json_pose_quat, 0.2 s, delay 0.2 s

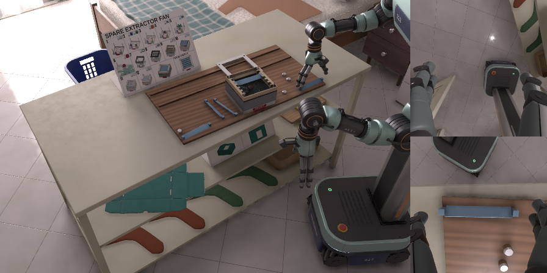R 295 -314 51, -9 17 -98, 84 54 2, 126, tips 0 -86 139, 12 85 140, -12 85 140. L 512 318 192, 0 0 -100, 0 -100 0, 126, tips 0 75 145, 12 -74 147, -12 -74 147. Base. Camera 846 1162 1214, -2 -70 -71, -100 5 -2
{"right": {"position": [0.295, -0.314, 0.051], "rotation": [0.080, -0.477, -0.874, -0.053], "gripper": 0.126, "thumb": [0.000, -0.086, 0.139], "index": [0.012, 0.085, 0.140], "middle": [-0.012, 0.085, 0.140]}, "left": {"position": [0.512, 0.318, 0.192], "rotation": [0.000, 1.000, 0.000, -0.001], "gripper": 0.126, "thumb": [0.000, 0.075, 0.145], "index": [0.012, -0.074, 0.147], "middle": [-0.012, -0.074, 0.147]}, "base": [0.000, 0.000, 0.000]}

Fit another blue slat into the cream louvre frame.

{"right": {"position": [0.295, -0.314, 0.032], "thumb": [0.000, -0.087, 0.139], "middle": [-0.012, 0.085, 0.139]}}
